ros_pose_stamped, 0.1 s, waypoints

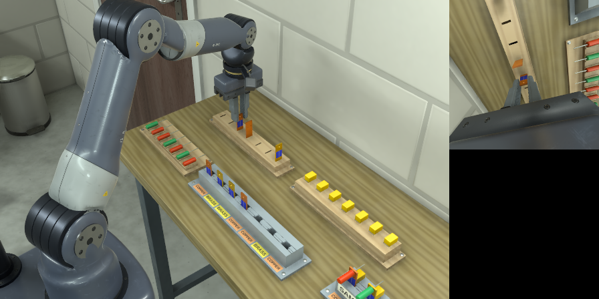R 575 133 71, 0 1 -100, -100 8 0, 17. Base. Camera -112 -703 827, 47 62 -62, 77 -63 -4
pose: {position: {x: 0.5751, y: 0.1330, z: 0.0706}, orientation: {x: -0.677, y: 0.736, z: 0.003, w: 0.001}}
gripper: {position: 0.0167}
base: {forward: 0.0000, left: 0.0000, turn_left: 0.000}

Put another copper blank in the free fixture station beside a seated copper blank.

pose: {position: {x: 0.5746, y: 0.1325, z: 0.0910}, orientation: {x: -0.672, y: 0.741, z: 0.003, w: -0.001}}
gripper: {position: 0.0000}
base: {forward: 0.0000, left: -0.0002, turn_left: 0.000}
